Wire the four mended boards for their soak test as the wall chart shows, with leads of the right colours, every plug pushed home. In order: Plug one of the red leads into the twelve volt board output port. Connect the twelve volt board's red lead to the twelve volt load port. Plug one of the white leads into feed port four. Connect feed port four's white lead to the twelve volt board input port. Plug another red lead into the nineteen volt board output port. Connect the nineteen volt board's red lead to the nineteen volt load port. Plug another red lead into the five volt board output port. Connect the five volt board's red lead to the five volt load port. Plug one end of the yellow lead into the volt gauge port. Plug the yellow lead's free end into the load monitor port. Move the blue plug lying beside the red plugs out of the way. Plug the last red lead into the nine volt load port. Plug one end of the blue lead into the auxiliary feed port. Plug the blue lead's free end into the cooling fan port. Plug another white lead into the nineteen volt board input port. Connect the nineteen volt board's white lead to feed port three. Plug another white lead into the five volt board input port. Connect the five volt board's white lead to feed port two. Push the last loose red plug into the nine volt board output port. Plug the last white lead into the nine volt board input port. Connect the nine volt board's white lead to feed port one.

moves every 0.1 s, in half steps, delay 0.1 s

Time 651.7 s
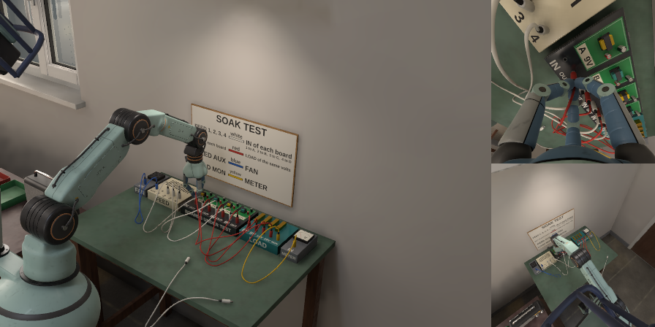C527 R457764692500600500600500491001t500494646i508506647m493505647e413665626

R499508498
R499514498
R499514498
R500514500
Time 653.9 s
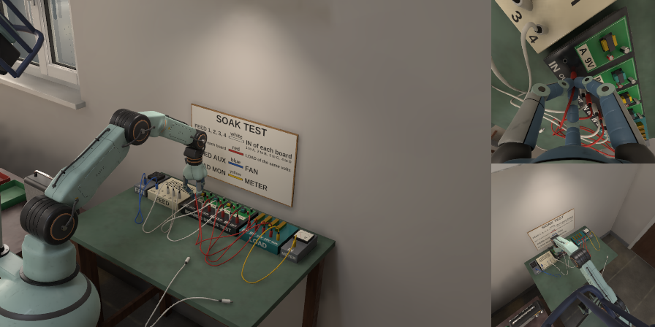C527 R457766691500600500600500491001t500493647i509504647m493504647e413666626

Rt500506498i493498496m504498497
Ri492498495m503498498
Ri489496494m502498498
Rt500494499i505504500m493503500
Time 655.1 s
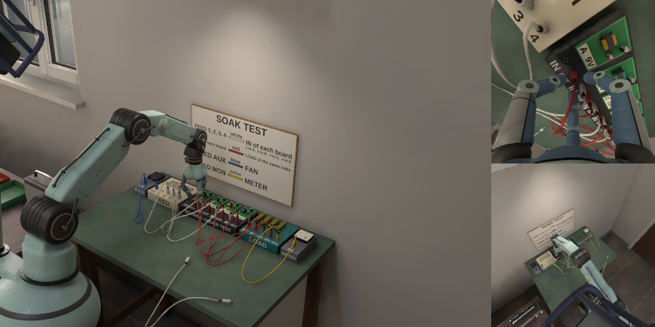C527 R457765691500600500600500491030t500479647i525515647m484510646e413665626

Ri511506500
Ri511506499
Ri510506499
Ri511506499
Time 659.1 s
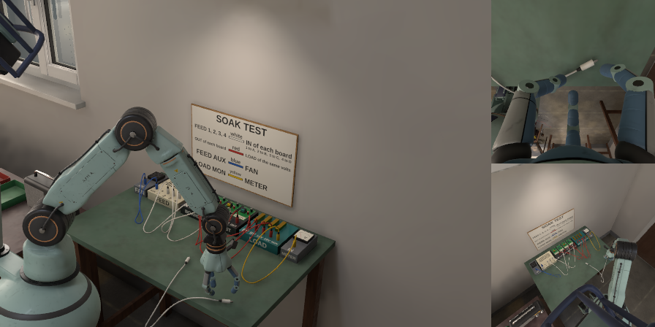C527 R484773563500600500542500409047t500479647i547527647m484510646e430642569

hold
R499520503501502502500
R497540503
R499538503
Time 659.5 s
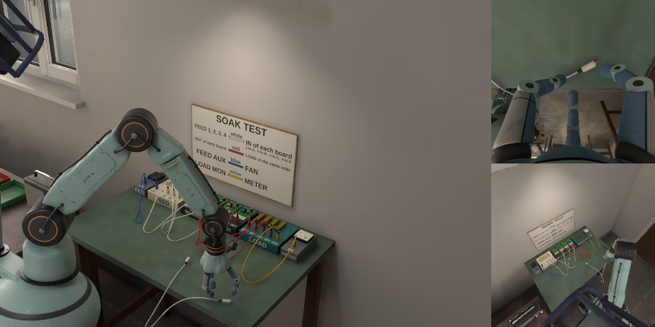C527 R484776564499600500542501409047t500479647i547527647m484510646e431643569

R500526500
R500516500
R502510499
R504508500
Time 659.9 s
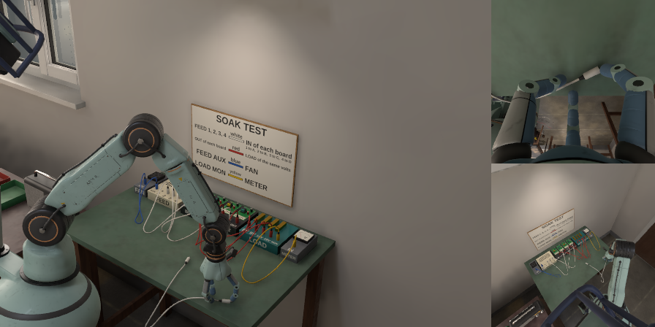C527 R484781564499600500542501409047t500479647i547527647m484510646e435647569

R504508500
R502506499
hold
Ri499501500
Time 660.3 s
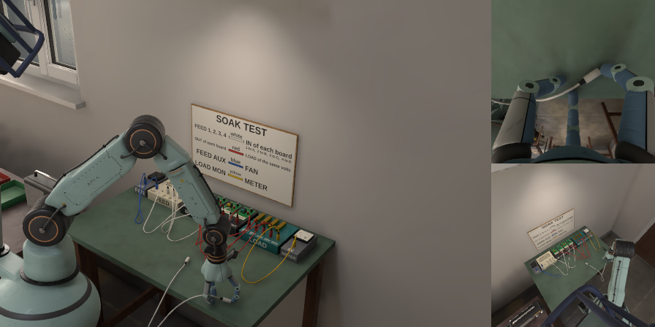C527 R485782564499600500542500409047t500479647i548527647m484510646e436648569

hold
Ri498501499
Rt500509501i498500500m506496501
Rt500510501i498499500
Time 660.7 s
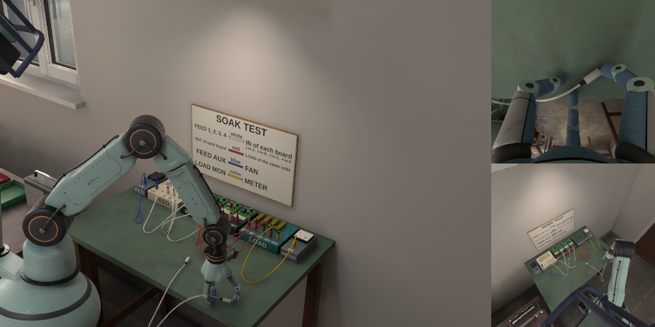C527 R485782564499600500542500409047t500480647i547528646m484510646e436648569

Rt500512499i498498501m507496500
Rt500508498i499497501m508496498
hold
hold
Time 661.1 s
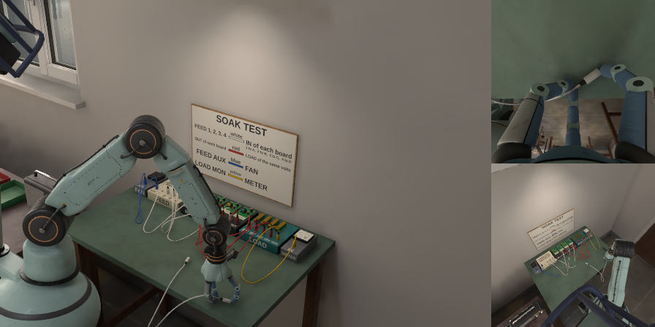C527 R485782564499600500542500409031t500493646i547527647m492505647e436648569

hold
hold
Ri498500500
hold
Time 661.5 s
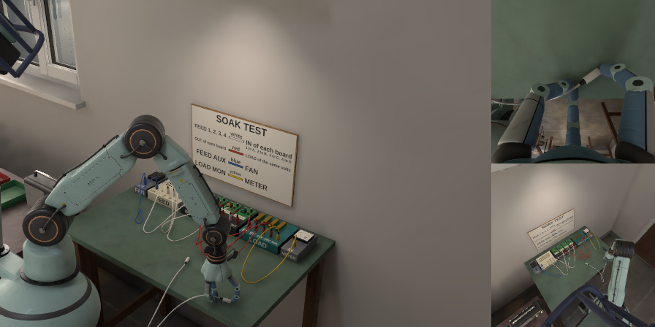C527 R485782564499600500542500409031t500493646i547526647m493504646e436648569

Ri497501499
hold
hold
hold
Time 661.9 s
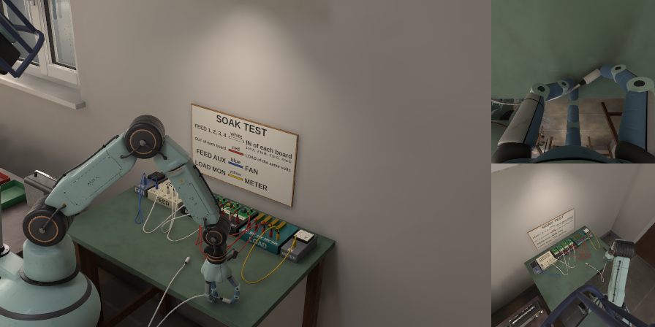C527 R485782564499600500542500409030t500493646i546528646m493504646e436648569

Ri499498500
R500500500498500496500i499498501
R498498501496502485500i500497501
R494498502493502473500i500497502
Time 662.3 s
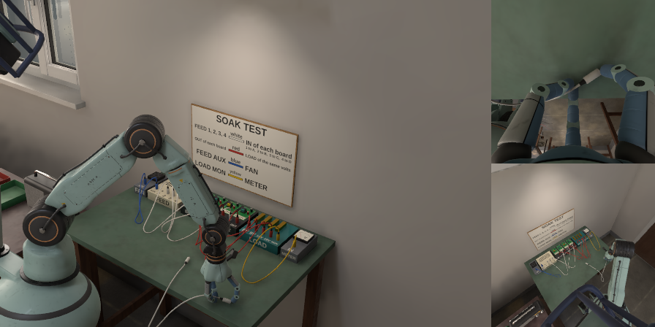C527 R485782564502600499542499409030t500493646i547527646m493504646e436648570

R494496502492500466500i500498501
R494496501492500466500i500501500
R494496502494500466500
R494496502494500466500i500502499
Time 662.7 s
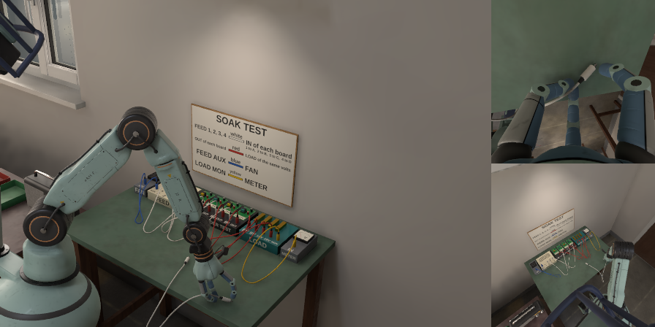C527 R484782564526596493539483409029t500493646i547526647m494504646e431643572

R494496501494500466500
R495498498497500467500
R496500500498500466500
R494502501498500466500
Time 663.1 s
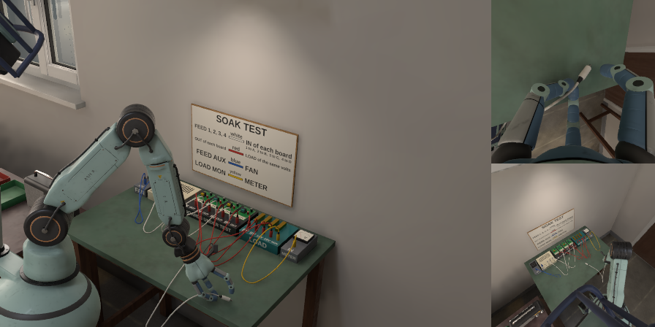C527 R484780564550586491533471410030t500493646i547527647m494504646e429643575

R494502501499498463500
R496502502499496463500
R497502499500496465500
R497502499500496470500
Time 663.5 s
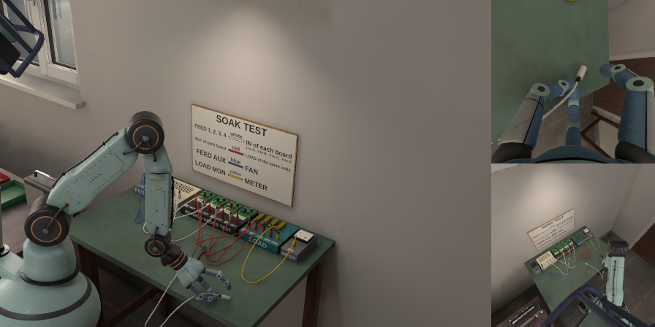C527 R483780564571570491526463411030t500493646i547527647m494505646e435649578

R498502501501498482500
hold
hold
hold
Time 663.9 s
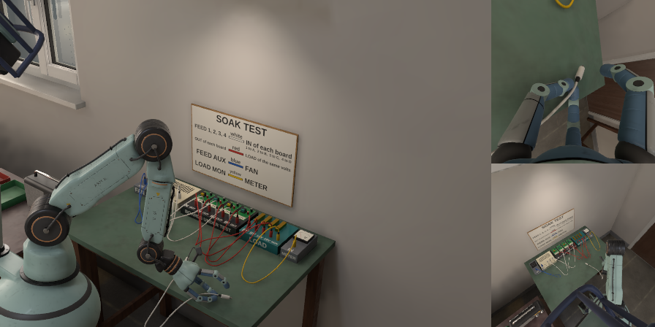C527 R483780564578562492522461411030t500493646i547527647m494505646e440655579

hold
hold
hold
Ri495497500
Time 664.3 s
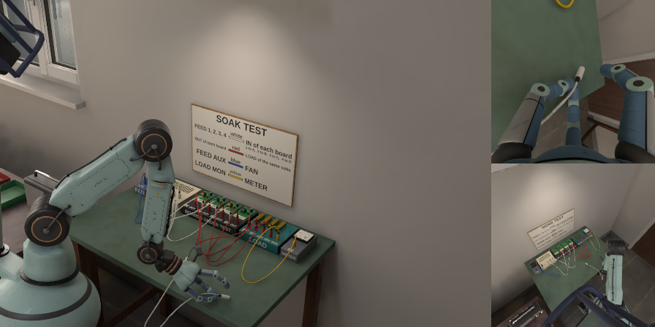C527 R483780564578562492522461411030t500493646i547527647m494505646e440655579

Ri488493501
Ri494497503
Ri494497503
Ri494496503
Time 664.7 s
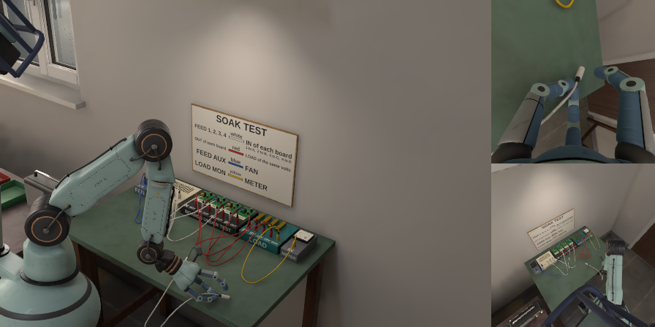C527 R483780564578562492522461411024t500493646i539523649m494505646e440655579

Ri492495501
Ri490494500
Ri490494500
Ri490494499
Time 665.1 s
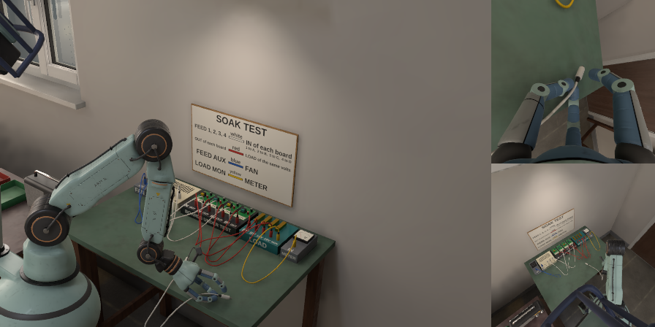C527 R483780564578562492522461411017t500493646i530517650m494505646e440655579

Ri490494499
Ri489494498
Ri490494498
Ri490494497
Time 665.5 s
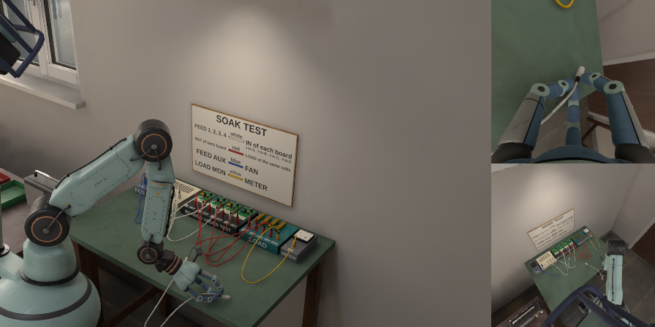C527 R483780564578562492522461411008t500493646i518510649m494505646e440655579

R500498500i490494497
R500496500i492495497
R500496500i491495497
R500492500i489494495
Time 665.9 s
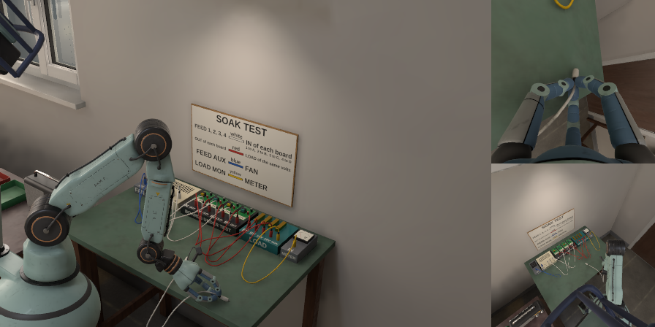C527 R483780564578562492522461411002t500493646i510505647m493505646e439655579

R511476504497498503500i488494495
R519456509496496511500i487494493
R510428513493492520500i485494491
R492406517491488525500
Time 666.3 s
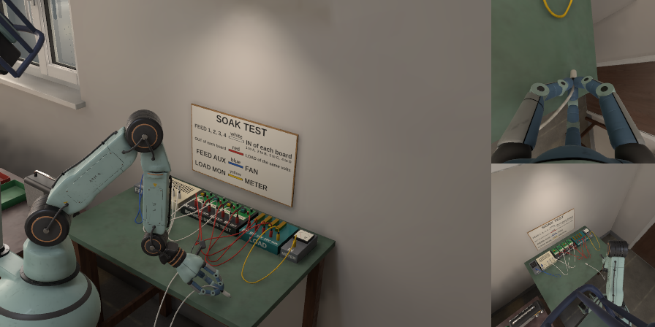C527 R486773566574566492527460412002t500492647i509504647m493504647e434648578

R473400518492486527500
R463402520493484529500t500504498i484495491
R467402525496480530500t500506497i484496491
R475404528496478530500t500508496
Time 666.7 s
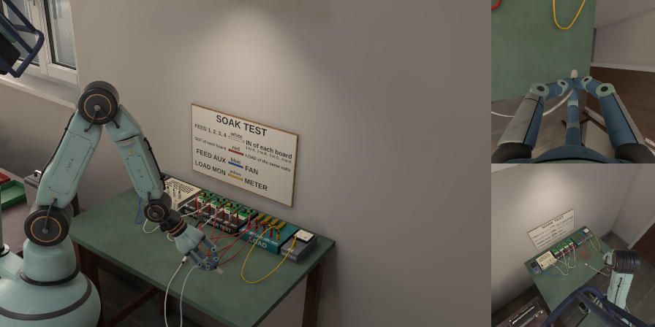C527 R479752570560580496545463419002t500492647i508504647m492504647e406626574

R478412529495476528500t500507496
R477418534495476528500t500503498
R478426535497476528500t500501499i486493491m506497497
R480430535497474528500i487491492m509495495
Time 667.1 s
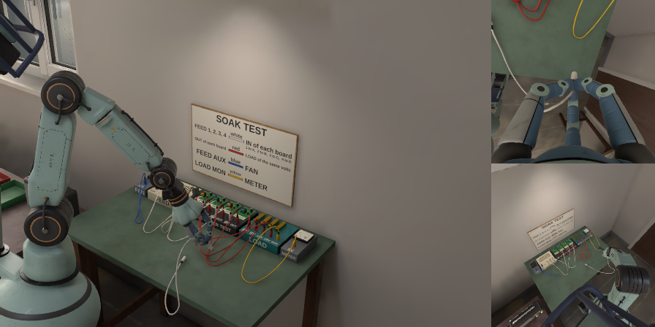C527 R474733577543590503565471430002t500493646i506505647m490505647e384619571

R482436534499474529500i488491491m513494492
R481440532499474529500t500504499i489491492m515495492
R479440533498476525500t500507498i490491492m515496492
R478434535500480520500t500509497i491491492m512498494
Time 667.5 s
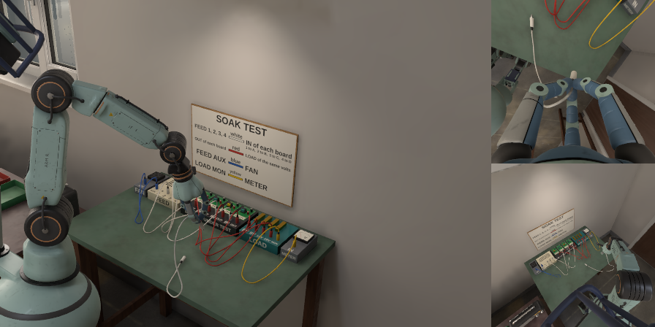C527 R469719584523597508582485444001t500492646i505504646m490503647e378618570

R474426542501490508500t500510496i492491493m507499497
R468418547504496498500t500511495
R467412545506500493500t500505497i493493494m506498498
R470408541506500493500t500502498i497496497m505498498
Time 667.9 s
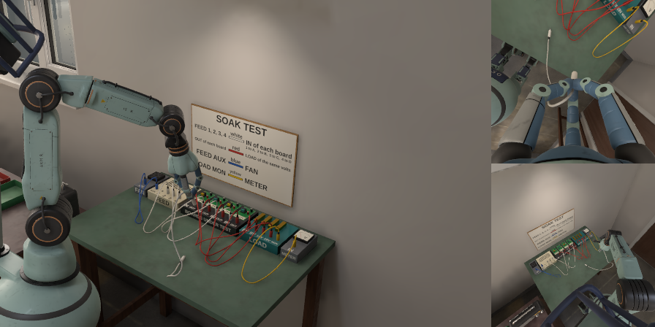C527 R462702594519598510586488450000t500494647i505503645m490505647e371617569

R474406540506500493500t500501499i499499499
R478406535507500491500t500501499
R483402531507500491500i499500500
R486400528507500491500t500502499
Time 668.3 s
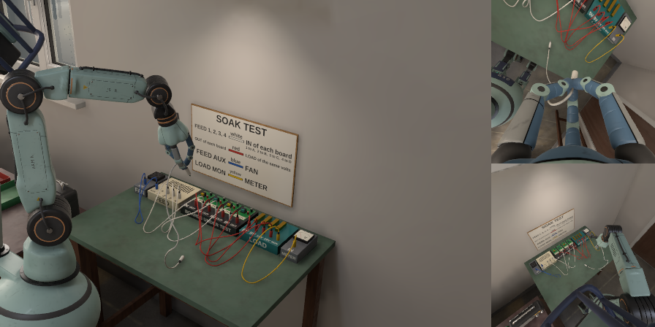C527 R457681602526595514585484449001t500492646i506503645m490505648e360617564

R491400524507500491500i498501500
R492398521507500491500i497501500
R494398516507500491500t500501499i496501499
R495400513507500491500
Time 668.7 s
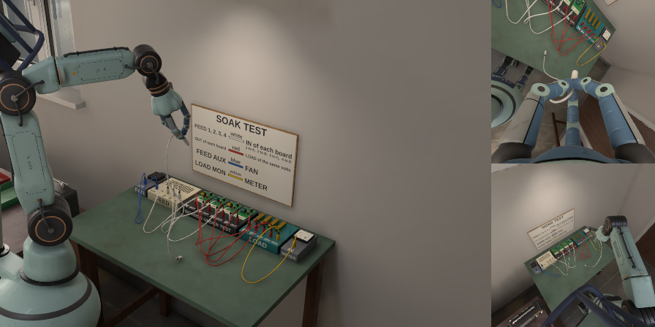C527 R455658607533592519583480448001t500493646i506503646m490505648e356617562

R496396511506498489500i496500498
R499396509506498489500
R501398506507500491500i498499499
R500400504507500491500i499499499
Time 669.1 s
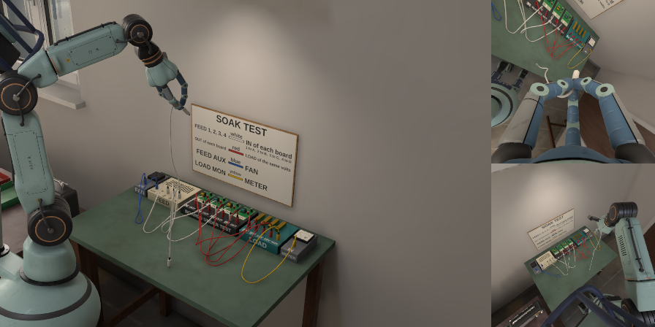C527 R454635609541588523582476448002t500492646i506504646m490505648e357617562

R501416502
R501434502
R503464503
hold
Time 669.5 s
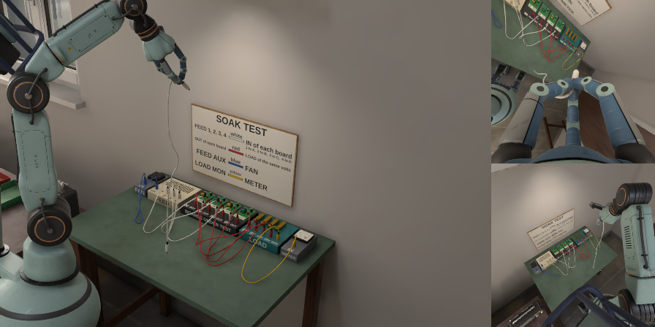C527 R454618610544586525581474447002t500492646i507504646m491505648e363617565

hold
hold
hold
R500500500
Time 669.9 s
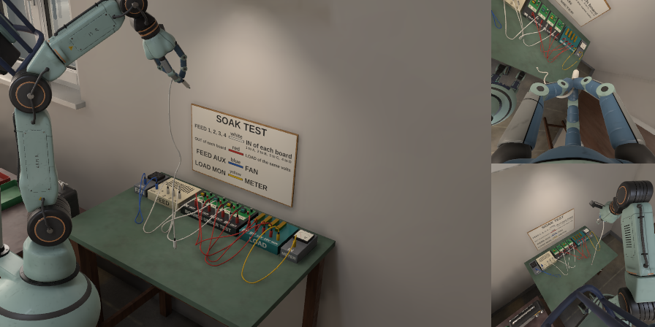C527 R454618610543586525581474447002t500492646i507504646m491505648e365617566

hold
hold
hold
hold
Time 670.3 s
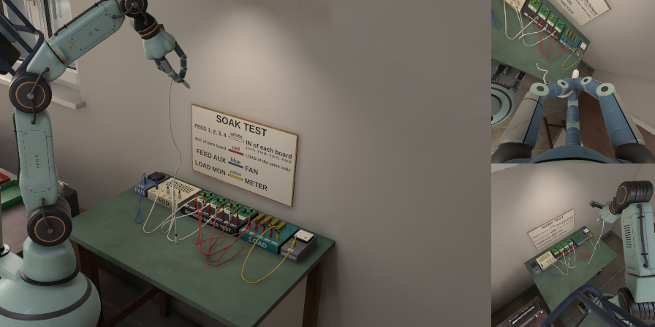C527 R454618610543586525581474447002t500492646i507504646m491505648e365617566

R478502516499492503500
R456504530497484503500
R447504534495482504500
R447504534495482504500
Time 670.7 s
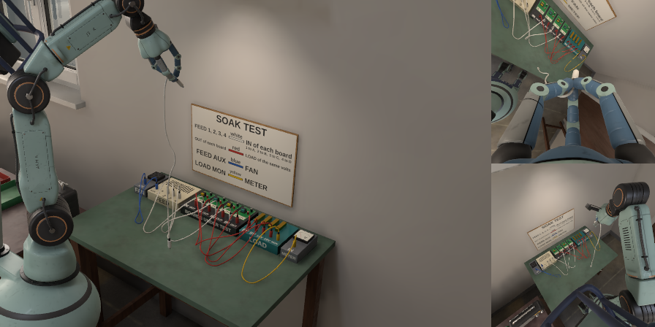C527 R448618614540588527585475454002t500492646i507504646m491505648e363617564

R450506537495482504500
R450506537498480505500
R448504536498480505500
R448504536496480506500
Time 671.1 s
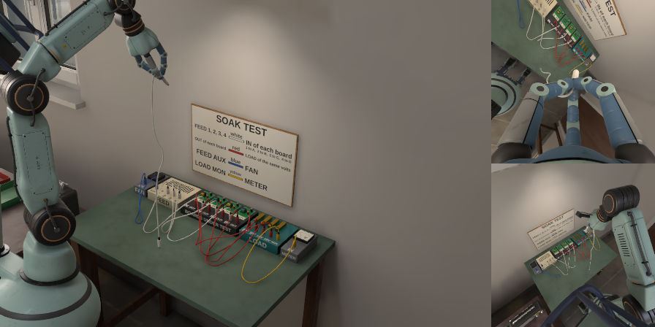C527 R437620622534590529592476467002t500492646i507504646m491505648e362617561

R448504536496482506500
R450506537496482506500
R450506535496480506500
R448506536498480505500
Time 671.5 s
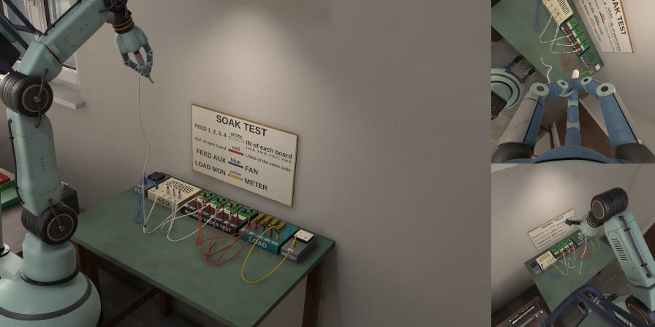C527 R425621630526592530596479482002t500492646i507504646m491505648e364616558

R448504536498482505500
R448504536496480506500
R449504537496480506500
R454506535497482503500
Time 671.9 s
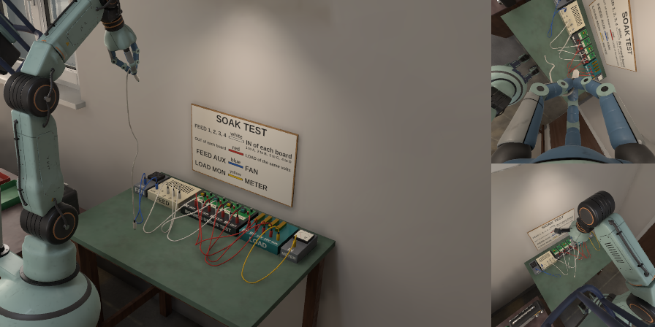C527 R413622638519593531598481496002t500492646i507504646m491505648e368616558

R470504522499488503500
hold
R499500498501500502500
hold
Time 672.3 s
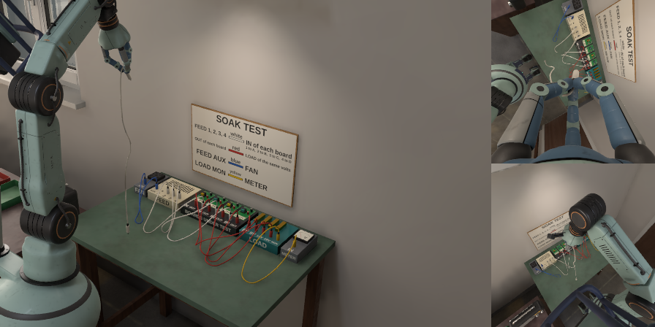C527 R408622642516594531598483503002t500492646i507504646m491505648e370616559

hold
R500504500498500501500
R501530502493500503500
R503560503487500506500
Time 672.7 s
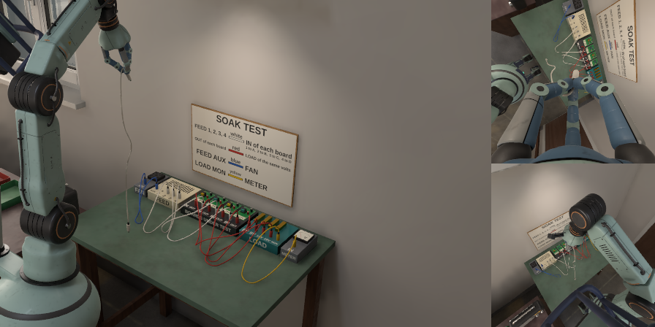C527 R408624642515594530599483503002t500492646i507504646m491505648e370616559

R514580498483506507500
R527590493482510508500
R544590486483516505500
R559582481485522504500
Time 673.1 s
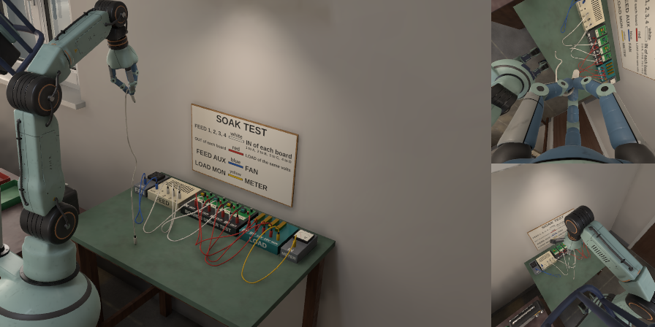C527 R412642640511598517599489500002t500492646i507504646m491505648e370616559

R571576478486524504500m504498498
R574570479488524503500
R571574483488522503500
R563580490489518505500i496499499
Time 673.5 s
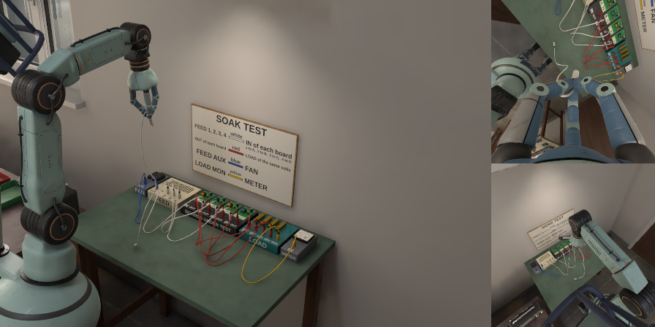C527 R428659635509599505598492483002t500492646i507503646m491505648e370617564

R554588499487514506500i495499499
R545594504486510508500i493498498
R534600514487504510500i493498497
R523598523489500509500i493499496
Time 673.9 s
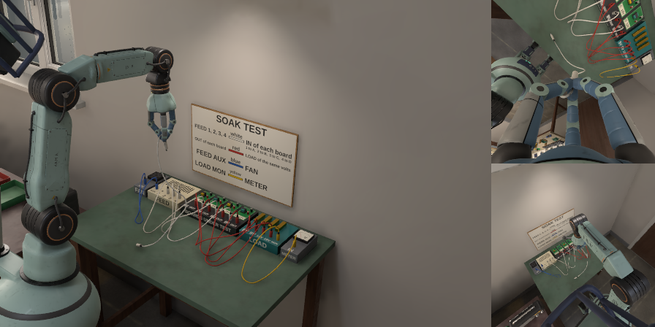C527 R439679635503600495596496474001t500492646i506503646m490505648e377618573

R510598533491498508500
R500594541493494509500i494499496
R490592548493490509500
R482588554494488507500i494500496
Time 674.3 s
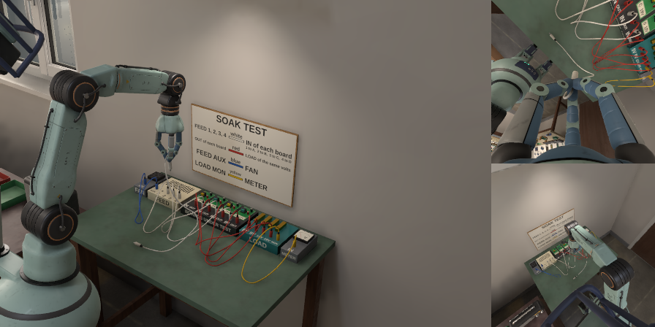C527 R440701642495599488597502477001t500492646i506503646m490505648e387622584

R475582559496488506500i497500498
R471580560499486507500i499500500
R477578564502488504500
R484576570503490501500
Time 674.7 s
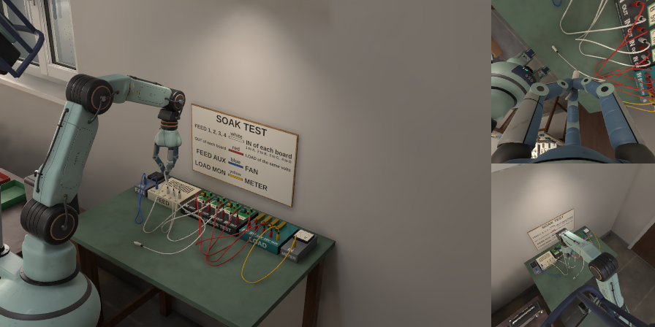C527 R435719655492598483599506487002t500492646i507504646m490505648e393629596

R496570576504492500500
R511564580508494499500
R529552583513496494500
R544542581517500493500
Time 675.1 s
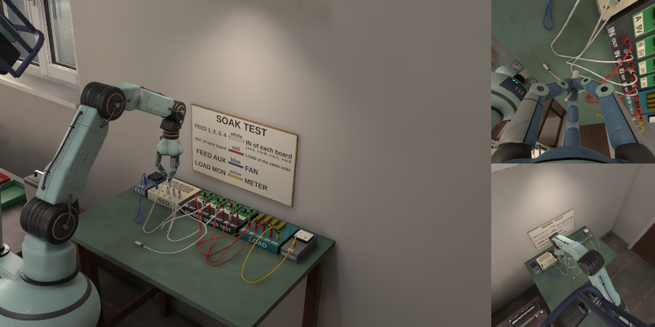C527 R435734672493599486600506493002t500492646i507504646m490505648e398639610

R551540578518502492500
R554546575518502490500
R546560561514502492500
R535576546
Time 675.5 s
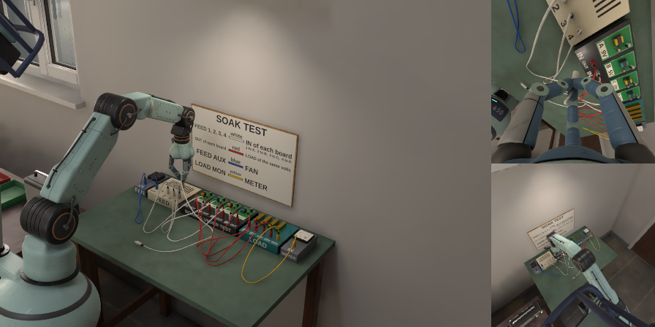C527 R446745689499600497600501492002t500492646i507504646m490505648e404650620

R522574525504502498500
R510562509
R502536499
hold
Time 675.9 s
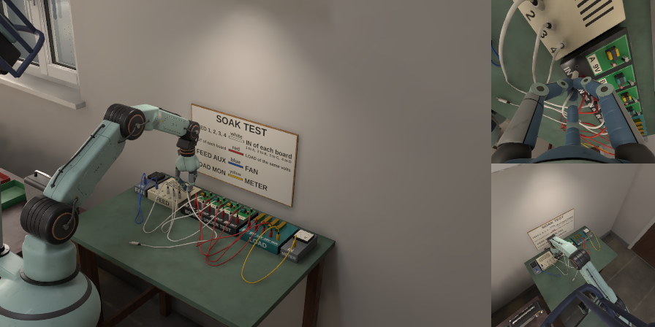C527 R449759694499600499600501491002t500492646i507504646m490505648e409661626

R502500499
hold
hold
hold
R499504507
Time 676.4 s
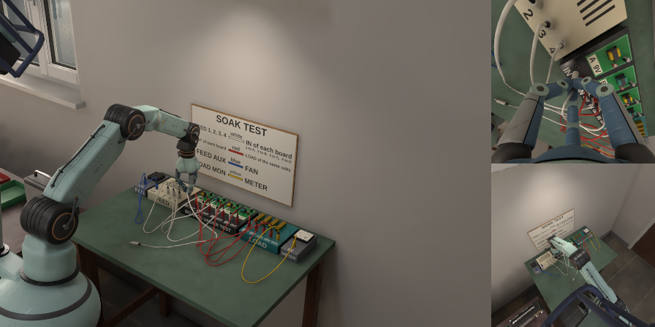C527 R450760694500600500600500491002t500492646i507504646m490505648e409662626

R498508512
R499510509
R502506504
hold
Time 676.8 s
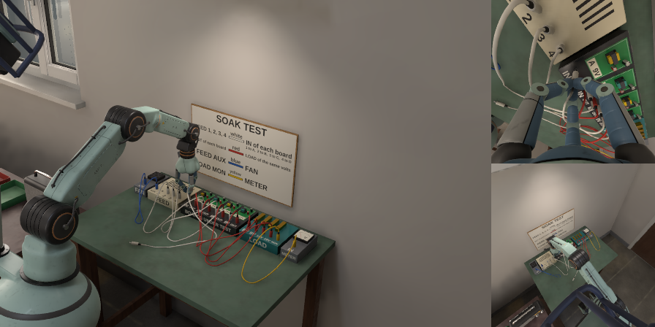C527 R449761696500600500600500491002t500492646i507504646m490505648e409663628

hold
hold
R500506496
R501512493
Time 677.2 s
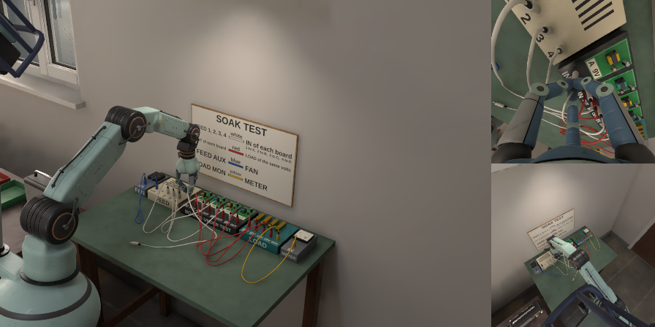C527 R450762696500600500600500491002t500492646i507504646m490505648e409664628

R502512495
R501508497
R500504500i498499499m505498497
Ri497499499m509497495
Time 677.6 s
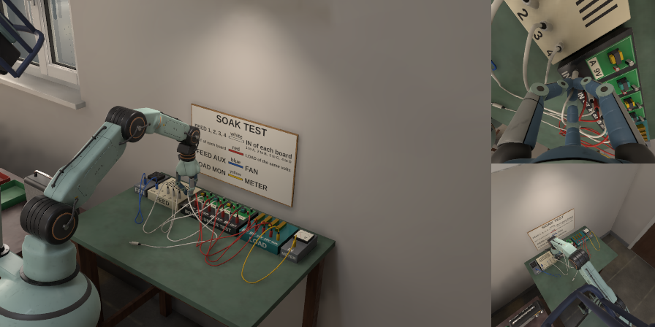C527 R450764695500600500600500491001t500492646i507504646m490505648e409664628

R502504504i496499498m512496493
R504504505i495498498m515495492
R505504507i494498497m515495491
R505504507t500503499m516496491
